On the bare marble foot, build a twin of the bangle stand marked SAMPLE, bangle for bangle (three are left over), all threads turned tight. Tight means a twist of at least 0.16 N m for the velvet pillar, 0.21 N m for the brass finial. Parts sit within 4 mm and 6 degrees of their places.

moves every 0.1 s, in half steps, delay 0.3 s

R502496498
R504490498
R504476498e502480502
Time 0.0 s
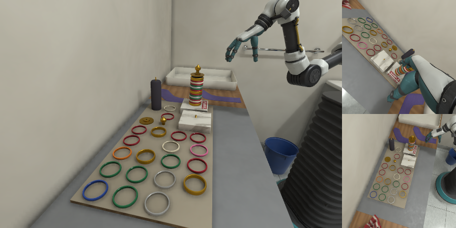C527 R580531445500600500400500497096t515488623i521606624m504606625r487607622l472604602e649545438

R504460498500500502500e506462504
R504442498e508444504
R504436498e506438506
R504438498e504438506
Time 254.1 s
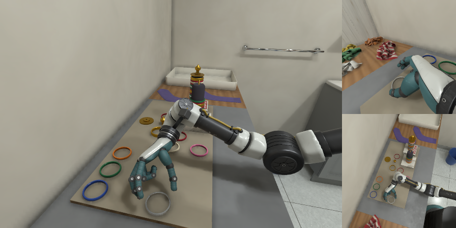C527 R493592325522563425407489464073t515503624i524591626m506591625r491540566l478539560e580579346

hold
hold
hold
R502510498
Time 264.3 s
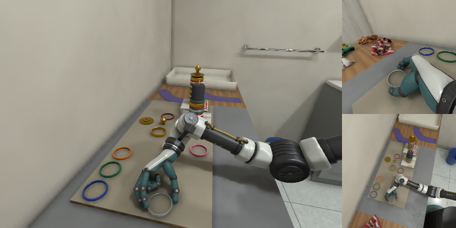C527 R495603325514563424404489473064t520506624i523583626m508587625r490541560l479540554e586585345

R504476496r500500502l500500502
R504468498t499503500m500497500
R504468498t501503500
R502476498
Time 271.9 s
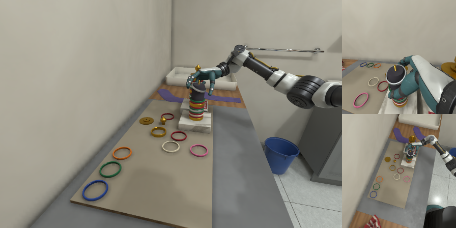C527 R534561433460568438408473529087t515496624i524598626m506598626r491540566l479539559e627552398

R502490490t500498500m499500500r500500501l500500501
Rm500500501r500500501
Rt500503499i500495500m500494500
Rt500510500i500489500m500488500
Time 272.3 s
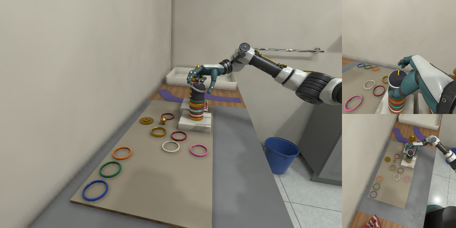C527 R534558431454571446411459523083t515499625i524597626m506596625r490540565l479539559e636549400

Ri500489500
Rt500501500i499500500m500499500
Rt500502500i500501500m500500499r500500498l501500498
Rt500503500i500501500m500499500r500500497
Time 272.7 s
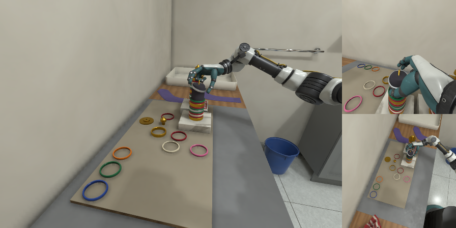C527 R533558431454570446412459522069t515504625i524589626m506588625r490540566l478539560e636549400

Rr500500497l501500497
Rr500501498
Ri500499500r500501498l500501498
hold
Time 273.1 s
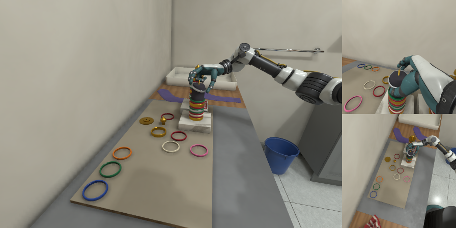C527 R533558431454570446412459522066t515506625i524588626m506587625r490540564l479539558e636549400

hold
R502492498494502494500t500503500
R500490500487504487500m500498500
R498486500481504479500
R498486498479504477500i500499500
R498486500479504475500
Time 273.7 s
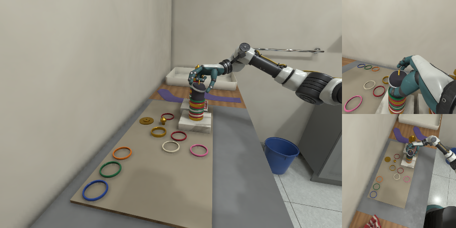C527 R533557431454570446411460523066t515506625i524587626m506587626r490541562l479540556e636549400

R500488500481504477500
R500488498483504481500
R502490498487504485500
R502494498
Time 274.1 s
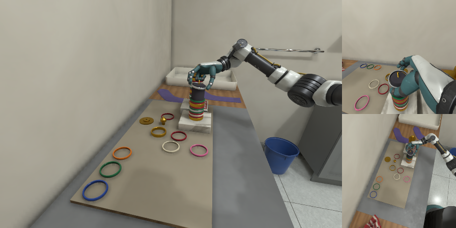C527 R533556432463569438407477530065t515507625i524586626m506587626r490541562l479540556e627550399

R502502496
R504512496
R504518496
R504528496
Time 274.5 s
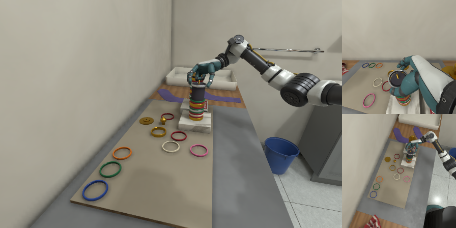C527 R533554432468567432406490533065t515507625i524586626m506587626r490541562l479540556e619549397

R502536496
R502542496
R504540496
R504536496
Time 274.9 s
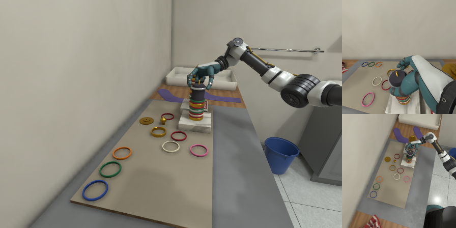C527 R533558432469567433406490533065t515507625i524586626m506587626r490541562l479540556e620550397

R504526496500500500500
R502516496t500501500m500499500
Rt500499500i500501500m500501500
Rt500496500i500504500m500504500
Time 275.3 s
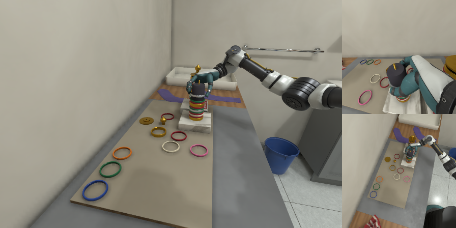C527 R533566432468567433406490533065t515507625i524586626m506587626r490541562l479540556e622553397

Rt500495500i500505500m500504500
Rt500497500m500504500
Rt500498500i500502500r500500502l500500502
Ri500501500
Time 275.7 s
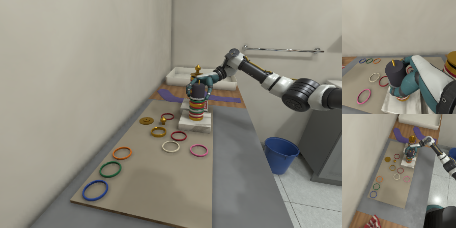C527 R532569432469567432406490533067t515506625i524587626m506588626r490541562l479540556e622554397

R504496496
Rt500499500r500500502l500500501
hold
Ri500501500l500499501
Rr500499501
hold
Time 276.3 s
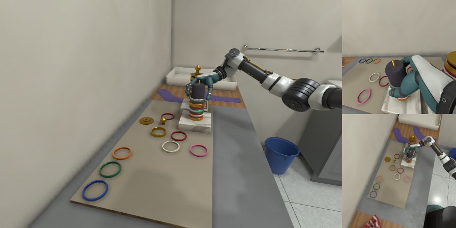C527 R533569432469567432406490533076t515501625i524592626m506592626r490541565l478540558e622554397

R506484504500502500500t500502500m500499500
R515466519500504500500t500507500i500497500m500496499r500500499l501500499
R517438523500510500500t500502500i500500499m500499500r500501500l501500501
R514410509498516502500t500507500i500496500m500496500r500501499l501500499
R495400482498524502500t500497500i500501500m500502500r500500501l500500501
R472406453498528502500
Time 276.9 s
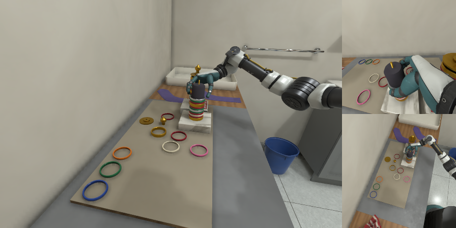C527 R534566435468567433407490535071t515505625i524591626m506590625r490540565l479539559e621552397

R445428431498528502500
R422454422498528502500
R408480420496526502500
R402500425496526502500
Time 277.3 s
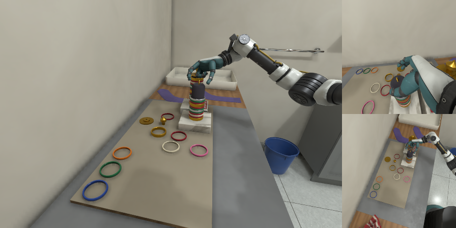C527 R531549432457566438413490549073t515504625i524591626m506591625r490540566l479539559e629549399

R402514427498524502500
R404524429500522502500
R406532428500520502500
R408540428500518502500
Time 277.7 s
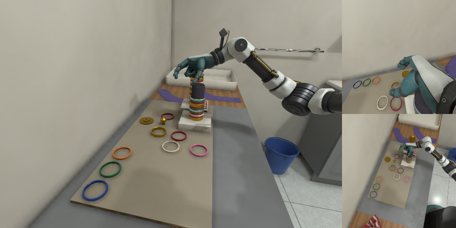C527 R511547416446564446424490564074t515503625i524591626m506591625r490540566l479539559e618561393

R411544430500518500500
R412550428500518500500
R416550426500516500500
R420554424500516502500
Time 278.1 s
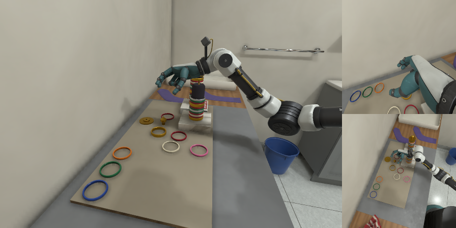C527 R494554403439563452432490573074t515503625i524591626m506591625r490540566l479539559e600572377

R424554422500514502500
R426556420500514500500
R430556419502514500500
R434558417502514500500
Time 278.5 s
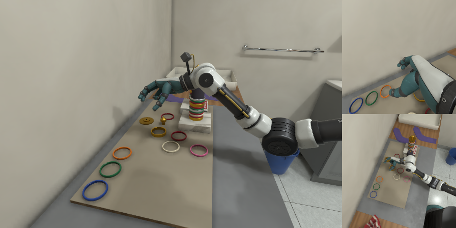C527 R480563392435563458439490579074t515503625i524591626m506591625r490540566l479539559e590577363

R438562413502514500500
R442562413500514500500
R446564411500514502500
R452564414500514502500
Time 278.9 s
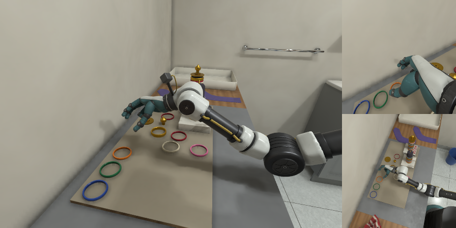C527 R467575377432563464446490584074t515503625i524591626m506591625r490540566l479539559e581580345

R460566424500512502500
R473562441500510500500
R486548463500508500500
R497524480
